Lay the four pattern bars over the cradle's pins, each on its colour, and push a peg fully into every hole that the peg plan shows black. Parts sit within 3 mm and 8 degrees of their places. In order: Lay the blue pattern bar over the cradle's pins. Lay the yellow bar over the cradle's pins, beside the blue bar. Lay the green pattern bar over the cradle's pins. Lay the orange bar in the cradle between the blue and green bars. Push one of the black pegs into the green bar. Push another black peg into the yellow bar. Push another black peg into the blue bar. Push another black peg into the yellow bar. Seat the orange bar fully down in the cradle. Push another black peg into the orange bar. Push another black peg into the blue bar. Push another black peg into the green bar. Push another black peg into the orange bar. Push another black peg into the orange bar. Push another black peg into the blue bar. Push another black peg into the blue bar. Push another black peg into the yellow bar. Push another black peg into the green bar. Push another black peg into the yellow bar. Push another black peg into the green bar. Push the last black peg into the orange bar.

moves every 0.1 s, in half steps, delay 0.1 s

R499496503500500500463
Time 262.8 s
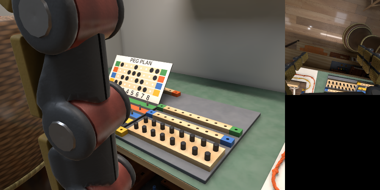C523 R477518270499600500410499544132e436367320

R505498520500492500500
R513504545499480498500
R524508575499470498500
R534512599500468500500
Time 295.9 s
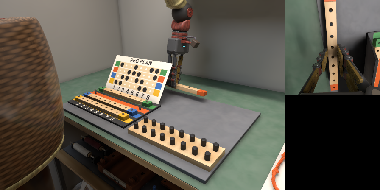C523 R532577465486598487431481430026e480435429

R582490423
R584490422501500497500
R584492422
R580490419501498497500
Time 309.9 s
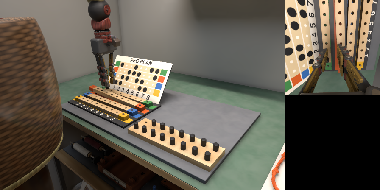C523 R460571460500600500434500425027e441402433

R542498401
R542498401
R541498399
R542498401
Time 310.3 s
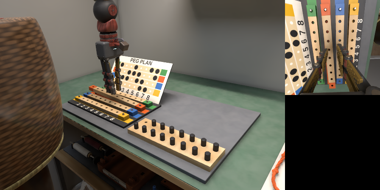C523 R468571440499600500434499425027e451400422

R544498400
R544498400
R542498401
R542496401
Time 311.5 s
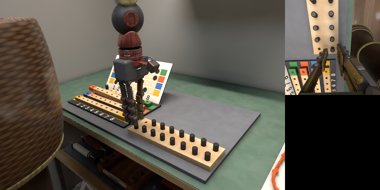C523 R488575394499600500434499425027e472403390

hold
hold
hold
R499510498
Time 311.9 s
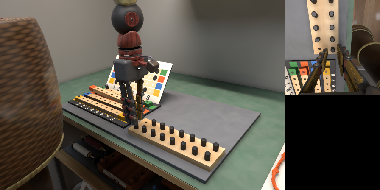C523 R488575394500600499434499425027e472403389

R497522499
R497524499
R497516499
hold
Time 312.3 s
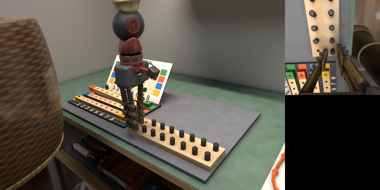C523 R488580394500600499434499425027e474408390

R495500498
hold
R497498499499500498474
hold
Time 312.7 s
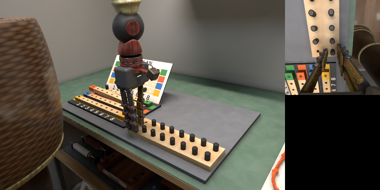C523 R488581394500600499434499425027e473408390

hold
hold
hold
hold
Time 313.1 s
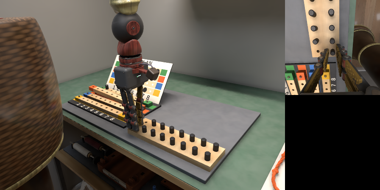C523 R488581394500600499434499425014e472408390

hold
hold
hold
hold
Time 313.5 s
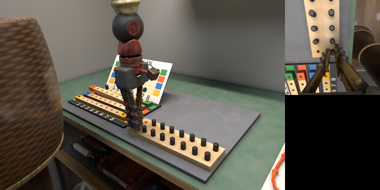C523 R488581394500600499434499425012e472408390

R497492499
R497472499
R493452504
R475448521
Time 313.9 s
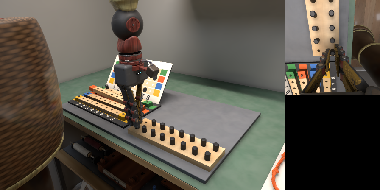C523 R488576394501600499434500425012e469404389

R455460545
R435476566
R422490577501500502500
R418496581
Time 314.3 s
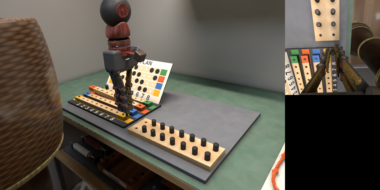C523 R476570406501600498434499425012e458399398

R418498581
R418498581
R415500581
R418500581
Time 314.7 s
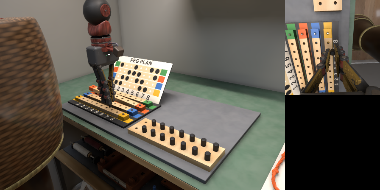C523 R461570423501600498434499425012e445398411

R415500581
R415498581
R417498580
R419502579
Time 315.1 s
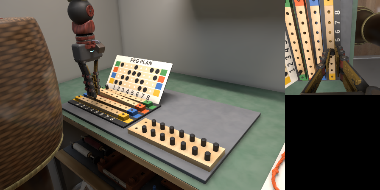C523 R444570440501600498434499425012e432399423

R423506574
R442514558
R462520537
R483516515
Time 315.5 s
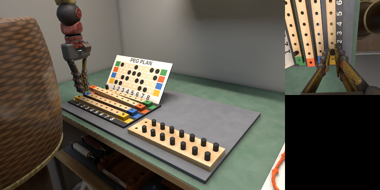C523 R432573453501600498434499425012e423402433

hold
R501498497
hold
hold
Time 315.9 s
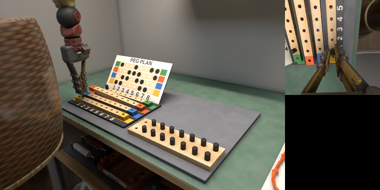C523 R431574454500600499434499425012e423403434

R501500497
R503502496
R503504496
R501506497
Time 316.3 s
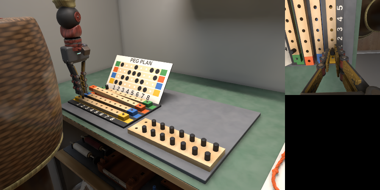C523 R431575454500600499434499425012e423404434

R501512497
R501516497
R500522496
R500526496
